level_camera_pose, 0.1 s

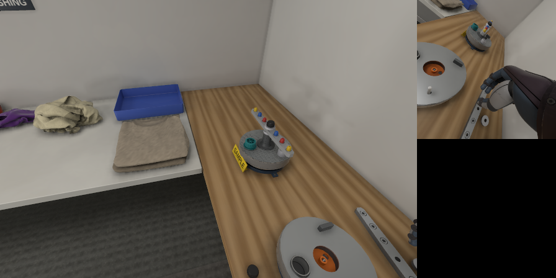R 396 371 137, 0 100 0, -7 0 100, 17, tips 13 24 104, 20 54 105, 5 54 105, -8 34 55, -18 33 50. Base. Camera 539, 0 63 78, 100 0 0
R599593284500600500493500600017t500500500i500500500m500500500r500500500l500500500 B500500500

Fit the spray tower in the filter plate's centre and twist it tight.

R607595282500600500493500600044t500487500i500514500m500514500
